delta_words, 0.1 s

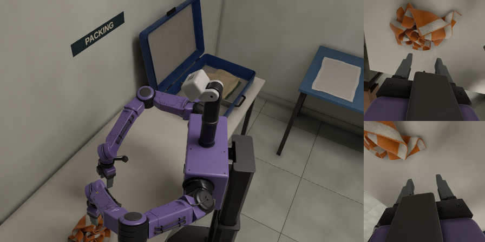R -299 1376 953, -11 99 -7, -56 0 83, 60. L -295 1348 745, -8 100 4, 39 0 92, 60. Base. Camera 1535, 4 70 71, 100 -5 0

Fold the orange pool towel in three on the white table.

R left 9 down 7 near 14 cw 3 L left 13 down 5 near 13 tipnear 1 ccw 3 B500500500
